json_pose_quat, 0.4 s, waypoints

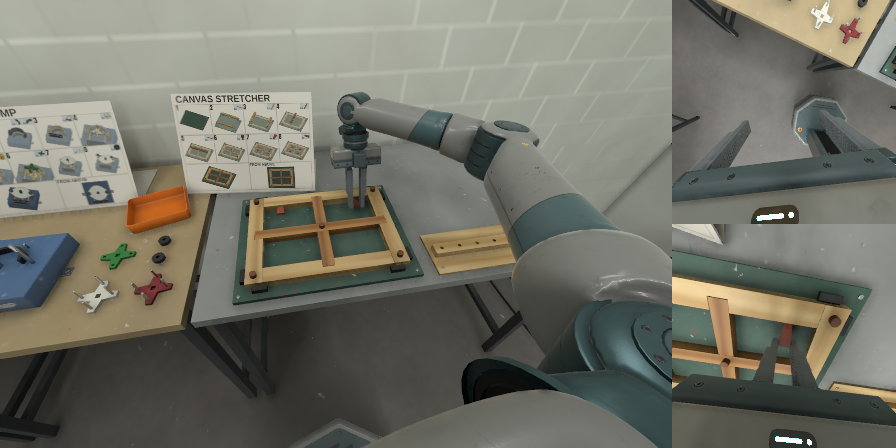R 642 -339 37, -27 7 -96, -24 -97 0, 21. L 340 433 302, 0 -1 -100, 28 -96 0, 128. Base. Head -25 46. Camera 128 -33 566, 63 -29 -72, -42 -91 0
{"right": {"position": [0.642, -0.339, 0.037], "rotation": [0.019, -0.983, 0.117, 0.137], "gripper": 0.021}, "left": {"position": [0.340, 0.433, 0.302], "rotation": [0.003, 0.990, 0.141, -0.002], "gripper": 0.128}, "base": [0.000, 0.000, 0.000], "head": [-0.435, 0.801]}

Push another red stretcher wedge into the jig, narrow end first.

{"right": {"position": [0.644, -0.340, 0.027], "rotation": [0.007, -0.992, 0.117, 0.039], "gripper": 0.018}, "left": {"position": [0.341, 0.434, 0.302], "rotation": [0.002, 0.991, 0.135, -0.002]}, "base": [-0.001, 0.001, 0.000]}
